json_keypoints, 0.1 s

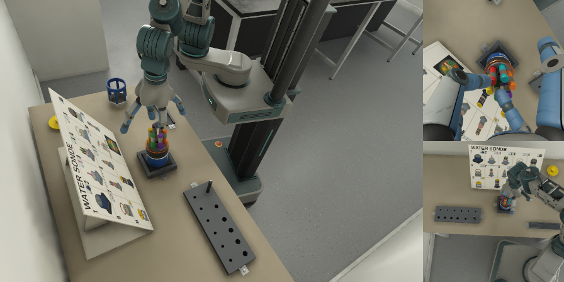R 415 221 205, 1 1 -100, -24 97 0, 16, tips 0 -18 156, 98 0 155, 0 17 156, -98 0 156. Camera 525 795 819, -32 -57 -76, -94 31 16
{"arm": {"points": [413.9, 220.4, 324.7, 419.1, 203.6, 204.7, 410.4, 238.5, 204.8], "thumb": [0.0, -17.9, 155.6], "index": [98.0, 0.0, 155.4], "middle": [0.0, 17.0, 155.7], "ring": [-97.6, 0.0, 155.6]}}

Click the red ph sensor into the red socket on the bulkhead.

{"arm": {"points": [394.7, 245.6, 343.2, 400.4, 226.4, 223.1, 390.6, 265.5, 223.2], "thumb": [0.0, -20.3, 156.6], "index": [111.5, 0.0, 147.9], "middle": [0.0, 20.5, 156.7], "ring": [-111.1, 0.0, 148.1]}}
